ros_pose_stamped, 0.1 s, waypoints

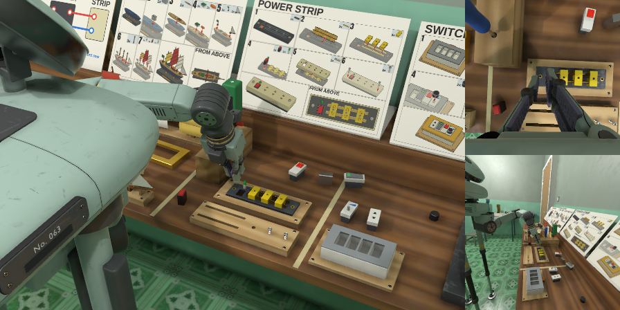R 645 -75 84, 41 0 -91, 0 -100 0, 13. Base. Camera -268 -514 795, 75 36 -55, 43 -90 -1
pose: {position: {x: 0.6446, y: -0.0754, z: 0.0844}, orientation: {x: 0.978, y: -0.002, z: 0.209, w: 0.002}}
gripper: {position: 0.0126}
base: {forward: 0.0000, left: 0.0000, turn_left: 0.000}

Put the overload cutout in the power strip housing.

pose: {position: {x: 0.6144, y: -0.0385, z: 0.0944}, orientation: {x: 0.981, y: 0.025, z: 0.191, w: -0.003}}
gripper: {position: 0.0336}
base: {forward: 0.0000, left: -0.0005, turn_left: 0.000}
